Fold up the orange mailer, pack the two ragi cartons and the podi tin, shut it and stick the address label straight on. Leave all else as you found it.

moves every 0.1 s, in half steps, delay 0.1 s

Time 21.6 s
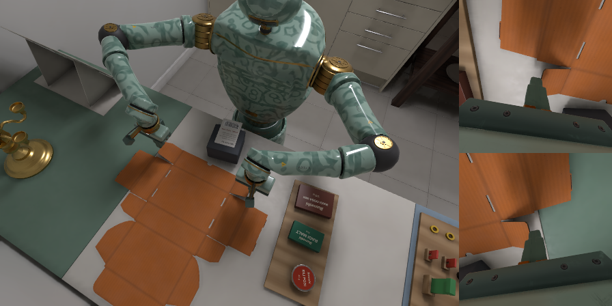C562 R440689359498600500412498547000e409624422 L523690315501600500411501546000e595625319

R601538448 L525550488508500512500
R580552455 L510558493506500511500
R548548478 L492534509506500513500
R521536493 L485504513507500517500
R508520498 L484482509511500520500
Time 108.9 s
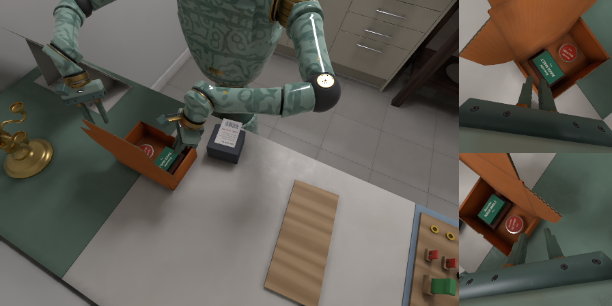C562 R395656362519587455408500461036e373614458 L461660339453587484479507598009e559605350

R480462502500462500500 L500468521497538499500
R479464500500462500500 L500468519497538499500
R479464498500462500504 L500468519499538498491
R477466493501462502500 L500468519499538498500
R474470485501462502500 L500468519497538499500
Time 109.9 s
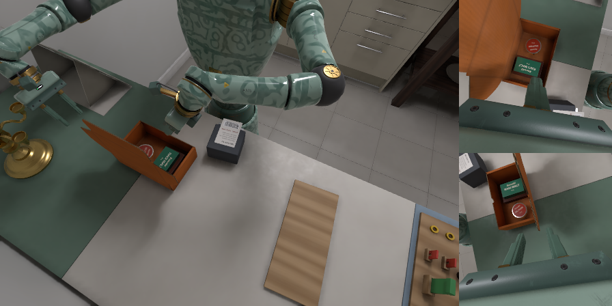C562 R385644354543587477452500412040e384606436 L461644349455589512545510589000e557600349

L499494504
hold
hold
R510518497502502499500 L476470510
R521538493504502499490 L451440518
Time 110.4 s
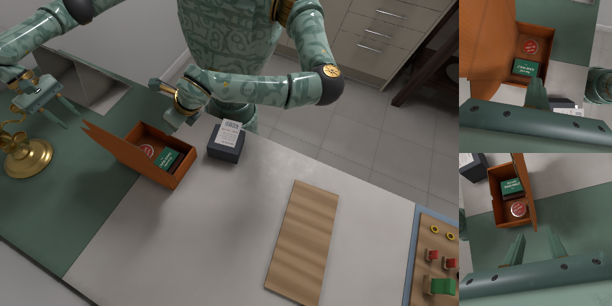C562 R386646354543587477453500411040e385607435 L459641350455588513546511588000e555599349

R525548492 L437424518
R521542493502502499470 L433426513499500498500
R517528495 L429432502
R511516496 L424442486
L419456471
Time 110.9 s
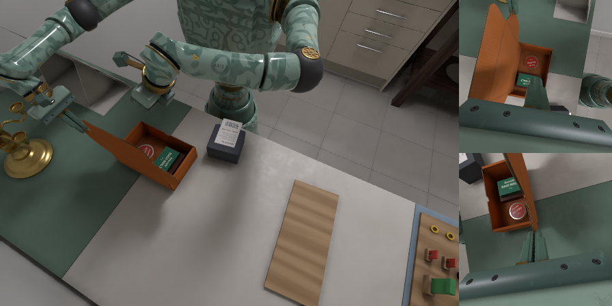C562 R390653352543588478452501412002e386611434 L443624352456589513546510588000e535588352

R506518498500500500500 L417472457
R509518503498512501500 L420498448499500503500
R514518512494524502500 L429524447
R518518517492530502500e457520568 L444556468
R520520517494532502500 L460572487498500501500
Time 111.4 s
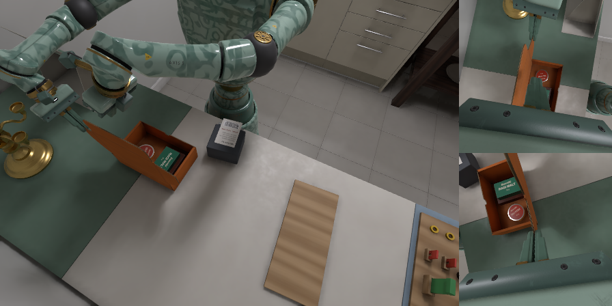C562 R391653354538587470443497418002e380613443 L423623342456589514547510588000e511590361

R520520517494532502500 L480552496
R519520515494532500500 L494522495
R521522514494530500500
R521522514494530500500
R521522514492530501500
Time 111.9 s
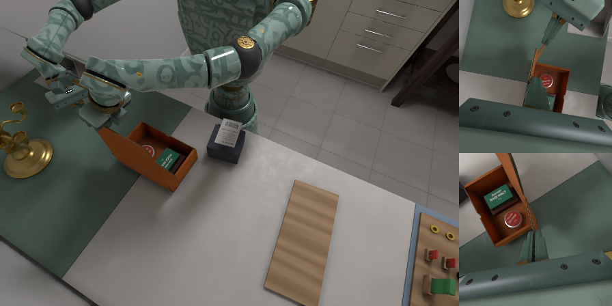C562 R395654358526585454422490439002e374615456 L420631341456589513547510588000e509593362

R519524513492532501500
R519524513493530498500
R516524512495528497500 L500502500
R511522507497518497500 L509506516495500504500e537496478
R505520503501506497500 L520510538489500506500
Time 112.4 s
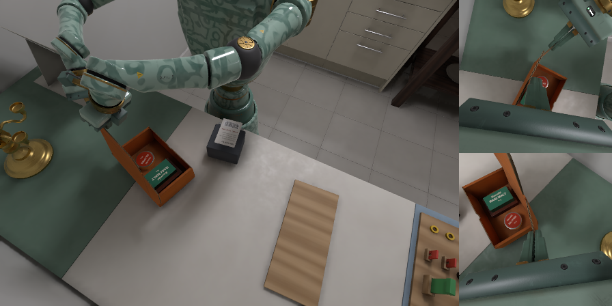C562 R399655362510580440408485464002e372617463 L420632343455589512547512587000e512593361

L528520548486500509500
L527532544484500509500
L520544536482500510500
L513556527482500510500
L507560515484500509500
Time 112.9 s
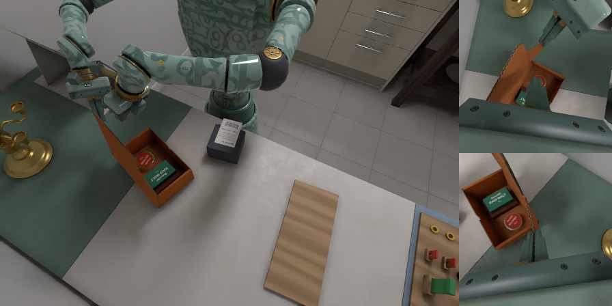C562 R399655362510580440408485464002e372617463 L426639353448586499545528585000e527596354

L501560504484502509500
L496556495484502509500
L492550488486500509500
L489544478487500506500
L485536473491500505500e495520504
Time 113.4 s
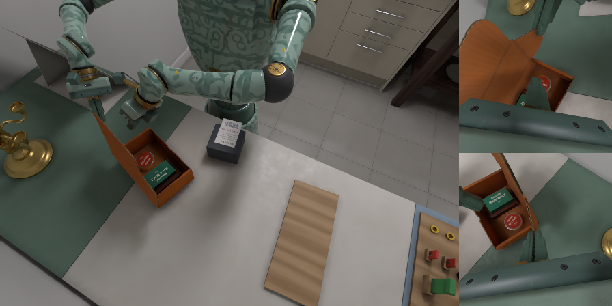C562 R399655362510580441408485464002e372617463 L425654352442580487543544579000e529605353

L486524477495500504500
L496514487
L524506524
L557500553
L582494547
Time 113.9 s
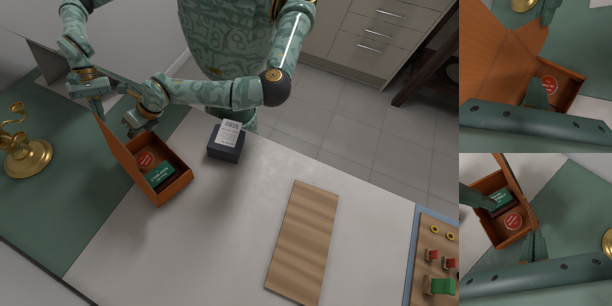C562 R399655362511580441408485464002e372617464 L427658353440578484542547578000e533606352

L597490520
L599486487
L598484465503500497500
L597482455511500494500
L596480451517500493510
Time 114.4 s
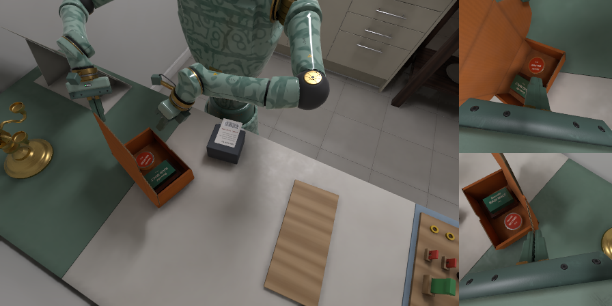C562 R399655362511580441408485464002e372617463 L452654353440579485542546578000e558603350

L590480446518502492500
L582478436518502492514
L557474421518500492500
L531472406518500492515
L510474398518502492500
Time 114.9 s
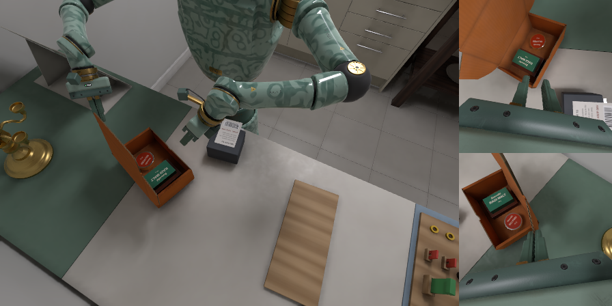C562 R399655362510580441408485464002e372617463 L472649336445584498544531584038e572599352

L498478400517502493500
L487488420513500494500
L480500450509500495500
L484506476
L491504490
